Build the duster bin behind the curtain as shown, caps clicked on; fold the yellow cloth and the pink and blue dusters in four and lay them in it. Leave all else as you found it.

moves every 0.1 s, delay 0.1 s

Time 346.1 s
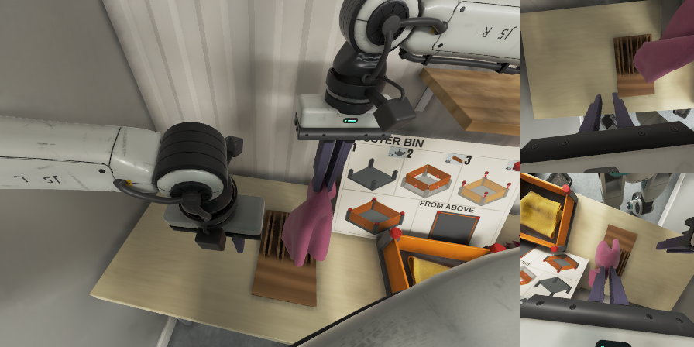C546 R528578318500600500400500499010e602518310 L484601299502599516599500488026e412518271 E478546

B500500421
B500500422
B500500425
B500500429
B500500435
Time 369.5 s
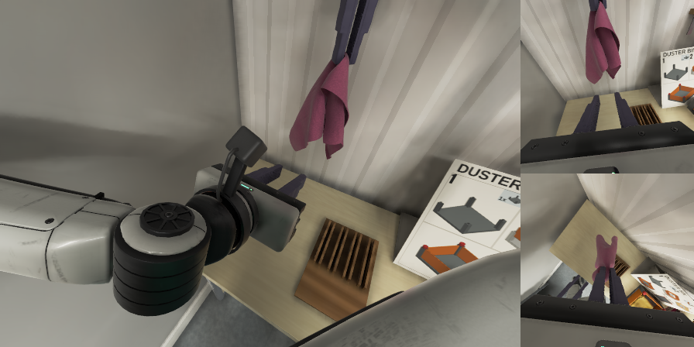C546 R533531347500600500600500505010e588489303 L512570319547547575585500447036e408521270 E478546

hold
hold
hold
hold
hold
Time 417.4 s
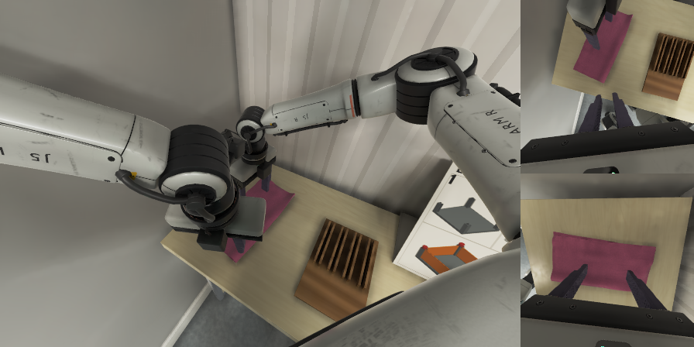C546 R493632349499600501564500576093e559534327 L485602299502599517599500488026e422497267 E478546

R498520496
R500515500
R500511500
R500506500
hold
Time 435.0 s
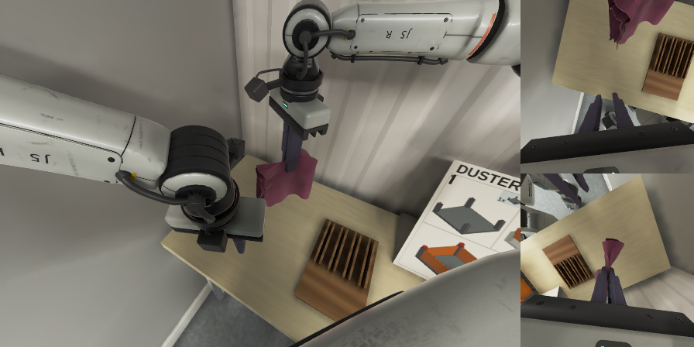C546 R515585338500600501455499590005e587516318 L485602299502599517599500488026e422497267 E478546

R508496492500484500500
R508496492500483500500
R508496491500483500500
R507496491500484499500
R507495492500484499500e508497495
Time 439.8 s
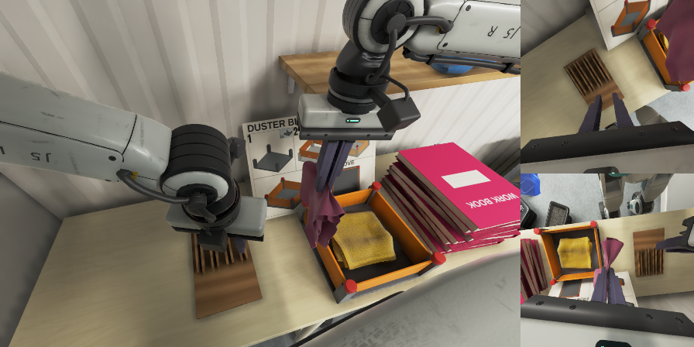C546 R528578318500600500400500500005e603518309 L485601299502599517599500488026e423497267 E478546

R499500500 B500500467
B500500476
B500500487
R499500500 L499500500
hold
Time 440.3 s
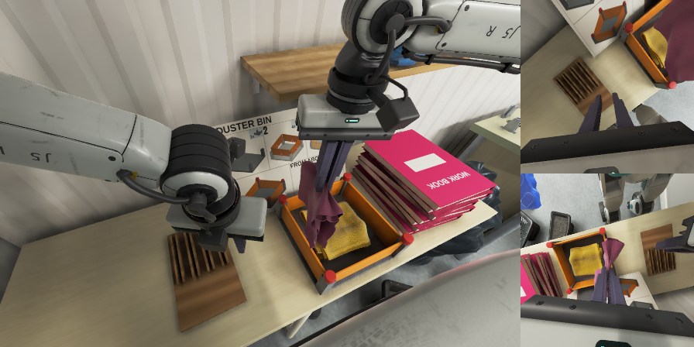C546 R528578318500600500400500500005e603518309 L485601299502599517599500488026e423497267 E478546

hold
hold
hold
hold
E488500
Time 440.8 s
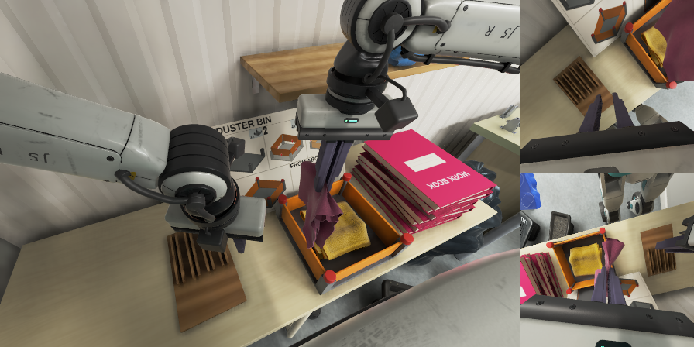C546 R528578318500600500400500500005e602518309 L485601299502599517599500488026e422497267 E478546

E464500
E440500
E431500
E444500
hold
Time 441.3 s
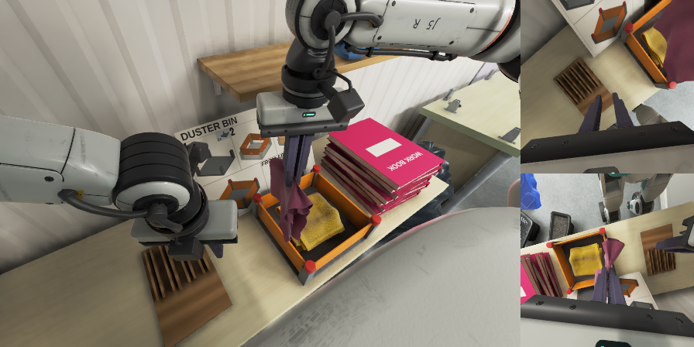C546 R510578322500600500402500480005e585518328 L471601295498599517600500508026e417497251 E467546

hold
hold
hold
hold
hold
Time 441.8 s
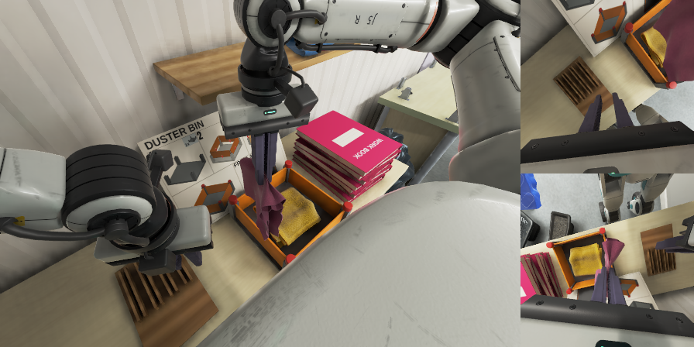C546 R500578322500600500405500469005e573518338 L464601291496599517598500519026e415497241 E460546

hold
hold
hold
hold
R503501503
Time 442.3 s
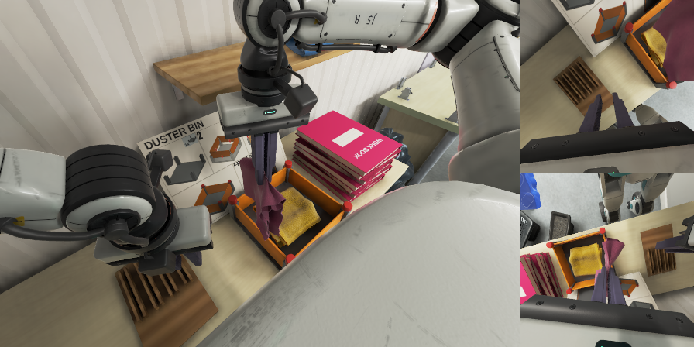C546 R500578322500600500405500469005e573518338 L464601291496599517598500519026e415497241 E460546

R506502506500499499500
R510504509501498499500
R513505513501498498500
R518505516501497498500
R520506519501496498500
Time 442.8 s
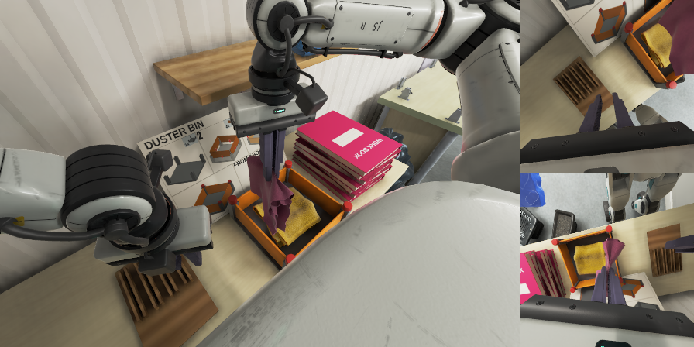C546 R505580327502600501406502466005e577520337 L464601291497599517598500519026e415497241 E460546

R521507520501496497500
R521507520501496497500
R521507520502496497500
R521507520502496497500
R521507520501496497500
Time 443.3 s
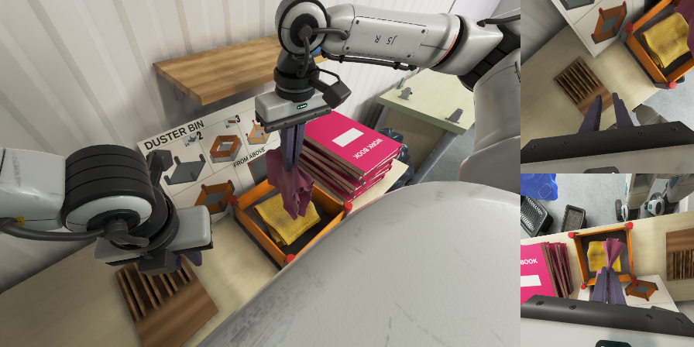C546 R516584338506600503409507459005e586526334 L464601291497599517598500519026e415497241 E460546

R521507520501497497500
R521507520502496498500
R521507520502496498500
R521507519502496497500
R521507519502496497500
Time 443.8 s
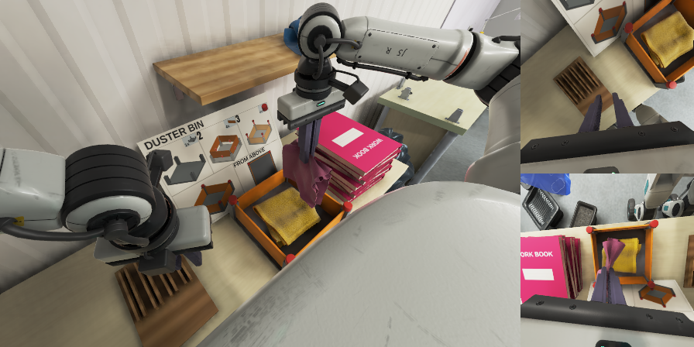C546 R528588349510599506413511452005e593530329 L464601291497599517598500519026e415497241 E460546

R521507520502496496500
R522508520503496495500
R522509519504496494500
R522509519504495494500
R522508519504495494500
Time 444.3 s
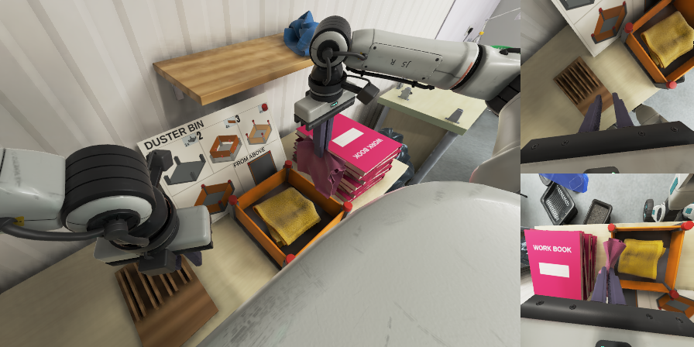C546 R540592360517598511418521446004e598533326 L464601291497599517598500519026e415497241 E460546

R522509519504495495500
R518513516504496495500
R514519512504496495500
R507524507504497496500
R502527501503498497500
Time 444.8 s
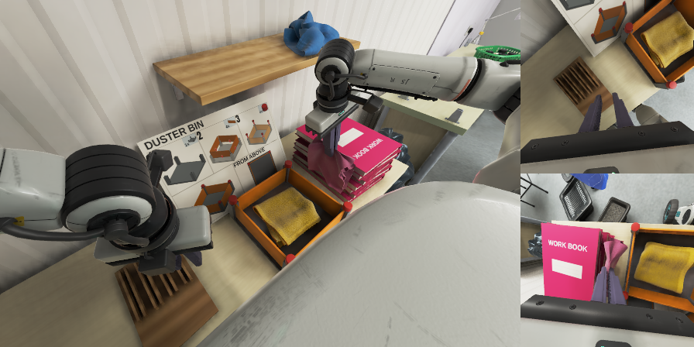C546 R549600368525595520425532442004e601535324 L464601291496599517598500519026e415497241 E460546

R498528499502498497500
R497527497502498497500
R491520492502498498500e491497508 Le500500500
R484513487502498498500
R480507484502499498500
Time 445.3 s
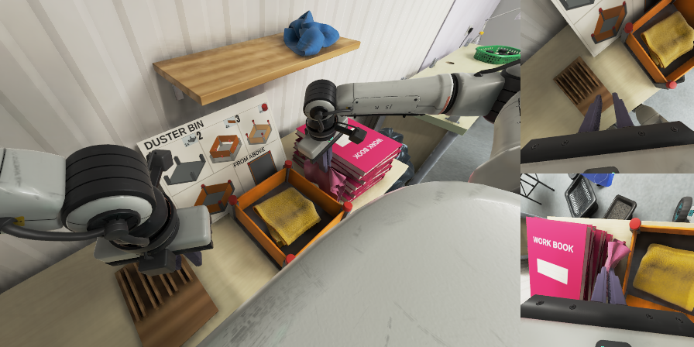C546 R547613366529592524429538441004e598536326 L464601291496599517598500519026e415497241 E460546

R479507482501499498500
R479508482
R480510482
R480512483500500500500
R480512483
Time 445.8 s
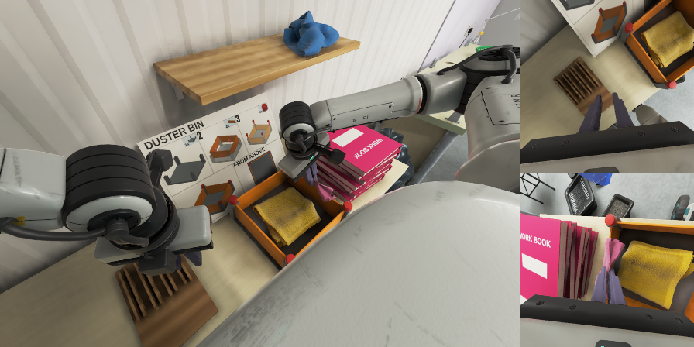C546 R536618356531591527431541441004e588535333 L464601291496599517598500519026e415497241 E460546

R480512483
R480513482499500501500
R479513482498500502500
R479512483498500502500e478502509
R480512483e477502508
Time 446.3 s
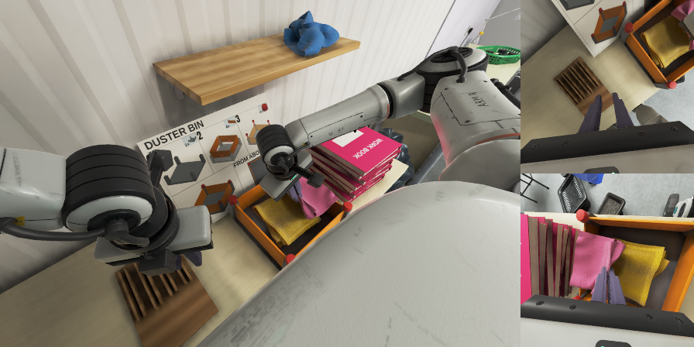C546 R524625347530592525430539440004e575536339 L464601291496599517598500519026e415497241 E460546

R480512483499499501500e476504507
R483510485
R486508488500500501500
R489506491
R493505494
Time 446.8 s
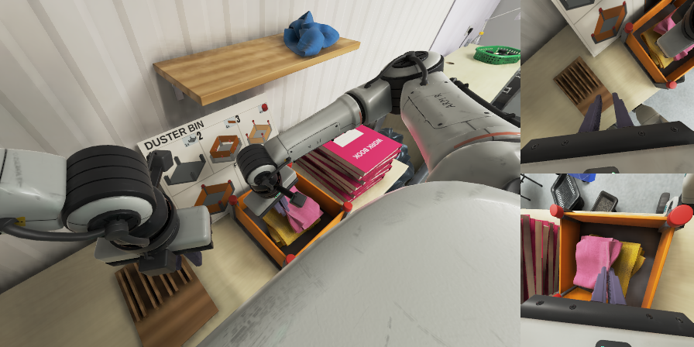C546 R515631339528593525430538440004e563539343 L464602291496599517598500519026e415497241 E460546

R496502497
hold
R500500500
hold
R500500500500500500532
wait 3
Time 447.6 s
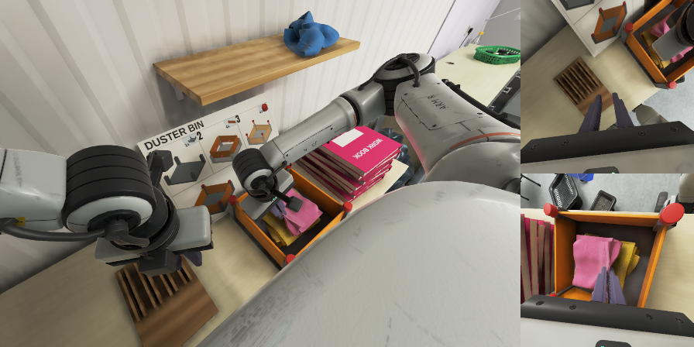C546 R514632337528593524430537440004e560540343 L464602291496599517598500519026e415497241 E460546

hold
hold
hold
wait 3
R498499498499500500500
R495498496498500501500
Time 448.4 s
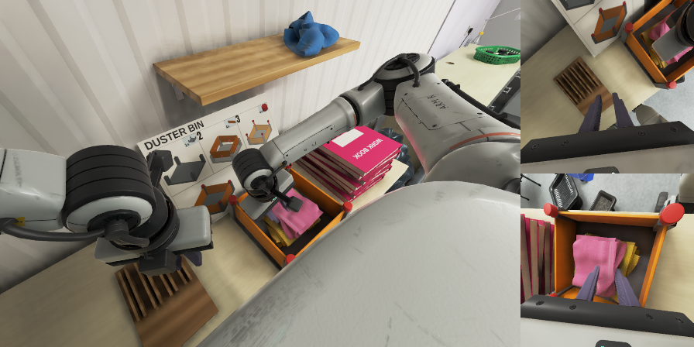C546 R514632337528593524430537439036e560540343 L464602291496599517598500519026e415497241 E460546

R492496493497500503500
R490493491496500504500
R489489491495500506500
R489485491494500507500
R494482493494501507500
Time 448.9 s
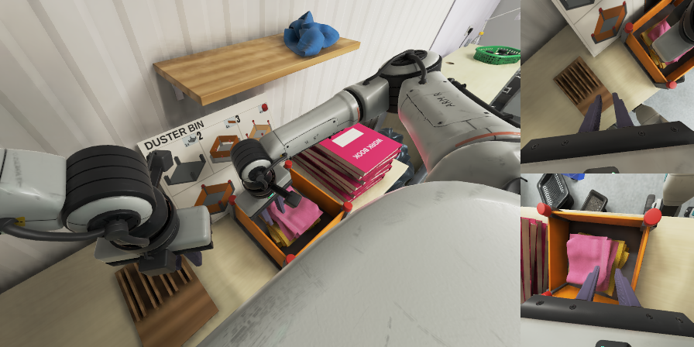C546 R509628333521596517427527437036e562538343 L464602291497599517598500519026e415497241 E460546

R499480497496502506500
R501479499496502505500
R503479500496502504500
R505480502497503504500
R508481504497504504500
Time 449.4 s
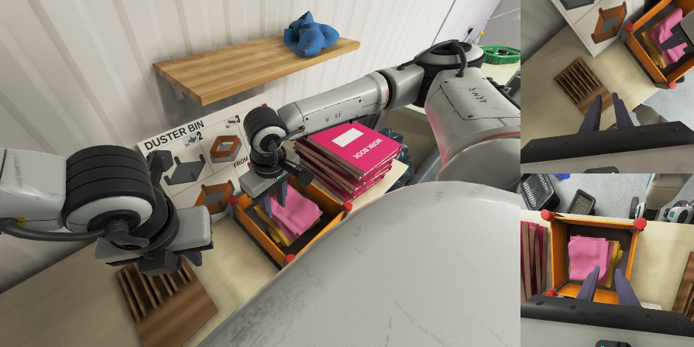C546 R509616332511599509423514438036e572535340 L464602291497599517598500519026e415497241 E460546

R510483505497504503500
R511484506497505503500
R512484506497505504500
R511484506497505504500
R510486505498504503500
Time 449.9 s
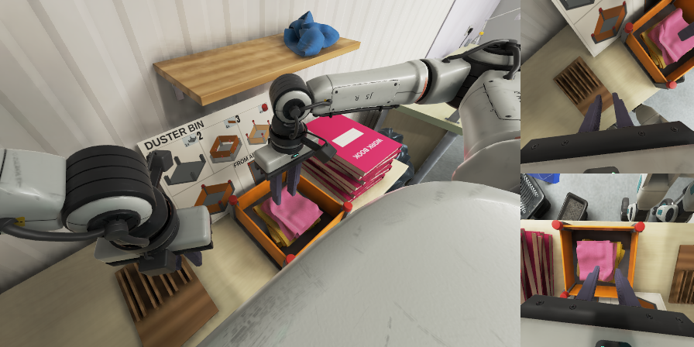C546 R514607335504600503417505444036e585533335 L464602291497599517598500519026e415497241 E460546

R508488504498503502500
R506491503499502501500
R504494503499502501500
R502497501
hold
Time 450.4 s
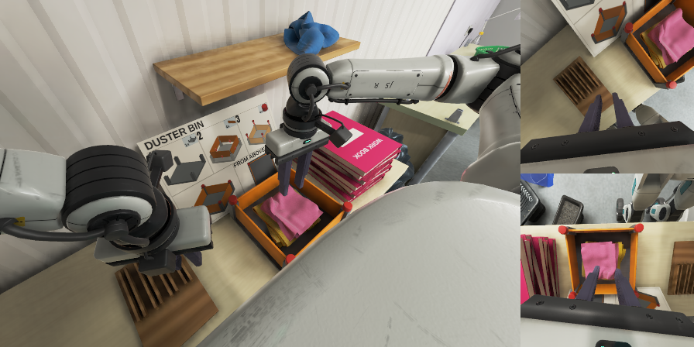C546 R518602337500600500414500449036e592533331 L464602291497599517598500519026e415497241 E460546

hold
R500497501500503501500
R501492501500505501500
R502487501500508502500
R502484502500510503500
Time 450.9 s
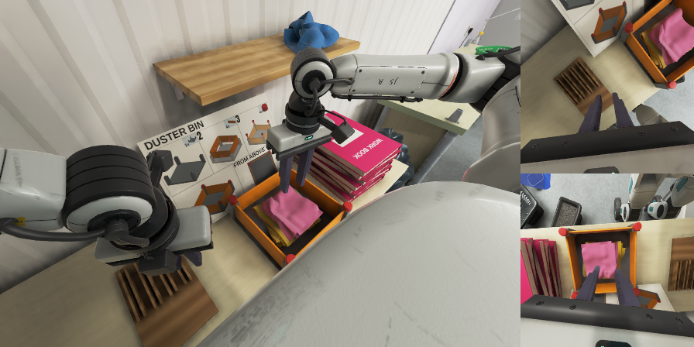C546 R518599337499600500412499453036e593533330 L464602291496599517598500519026e415497241 E460546

R502479503500513503500
R502476503500515503500
R502474503500516504500
R503474503499517504500
R503474503499517504500
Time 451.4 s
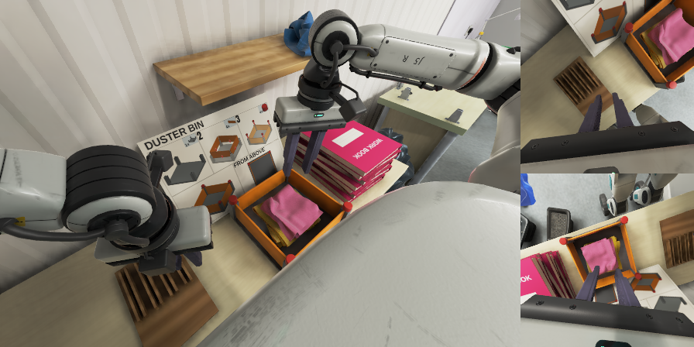C546 R519587338492600501403492478036e597533327 L464602291497599517598500519026e415497241 E460546

R502474504500516504500
R502474504500516504500
R503474503499516504500
R503475504499516504500
R502475504500516504500
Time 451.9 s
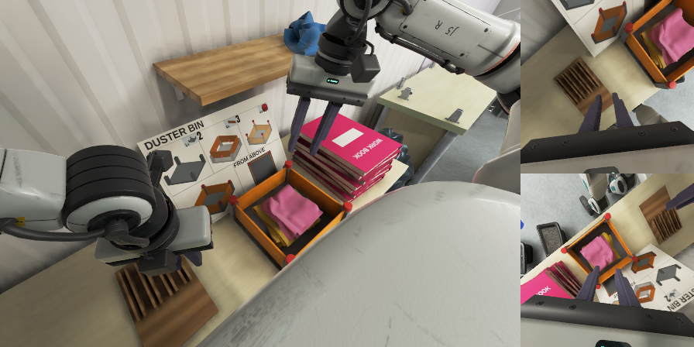C546 R521572340485599503402484510036e600532324 L464602291497599517598500519026e415497241 E460546

R502475504500516504500
R502474505501517504500
R501476506502516504500
R500477507503515504500
R499478508504516505500
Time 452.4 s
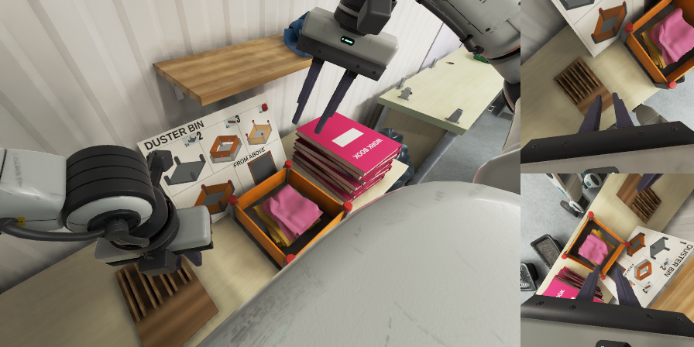C546 R522559343479597511411476539036e600531324 L464602291496599517598500519026e415497241 E460546

R499478508505516505500
R500479508505515504500
R500479509505515504500e498491500
R500478509504515505500
R500477509505516505500
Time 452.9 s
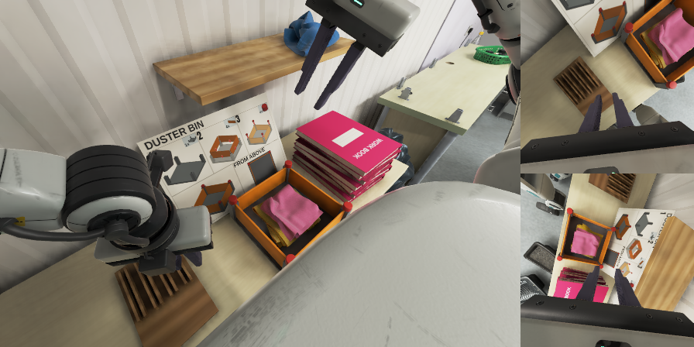C546 R521546348476593526428465560036e599527325 L464601291496599517598500519026e415497241 E460546

R500479508505516505500
R500479508505515505500
R500478509504515504500
R500478509504516504500
R500479509505516504500
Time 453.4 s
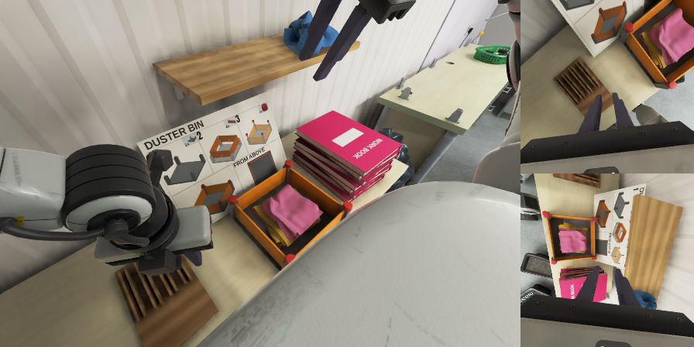C546 R521534353478589541452454575036e596522326 L464601291496599517598500519026e415497241 E460546

R500480510506515504500
R499484513506515504500
R497489517507515502500e491487502
R496493520508515501500e490487502
R495495521508515501500e489488503
